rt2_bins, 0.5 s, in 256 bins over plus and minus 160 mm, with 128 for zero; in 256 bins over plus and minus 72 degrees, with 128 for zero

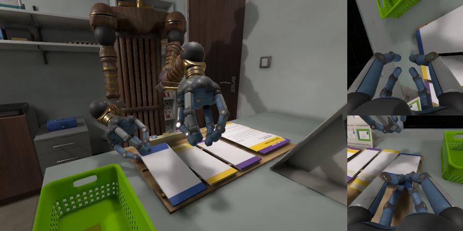R 792 -180 66, 79 47 -40, 7 -71 -70, 6, tips 0 -12 177, 11 -2 176, -2 13 177, -13 3 178. L 958 -54 159, 60 -20 -77, -68 -63 -37, 38, tips 0 29 180, 30 0 180, 0 -29 180, -30 0 180. Base. Camera 1309 -275 330, -90 35 -26, 37 93 -2

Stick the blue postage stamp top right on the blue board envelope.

0 128 128 128 128 128 128 255 128 128 128 129 129 129 129 128 128 128 126 128 128 128 128 128 128 128 0 128 183 125 208 128 107 128 73 124 50 128 111 128 128 128
